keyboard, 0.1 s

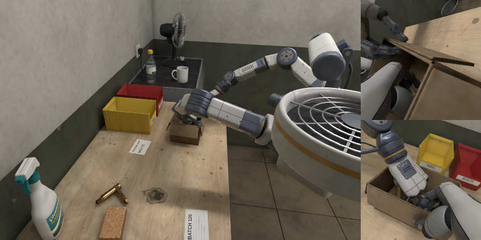R 131 592 1000, -10 92 -38, -99 -4 16, 7, tips 15 37 123, 20 59 125, 5 59 125, -13 58 122, -27 58 109. L 45 665 973, -21 96 19, -61 2 -79, 7, tips 15 -31 123, 16 -62 124, 7 -46 62, -11 -43 55, -22 -42 51. Camera 1587, 1 53 85, 100 -2 0

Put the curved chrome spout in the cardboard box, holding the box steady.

R> x7 L> x7 thumb 0 6 1 index 0 -6 1
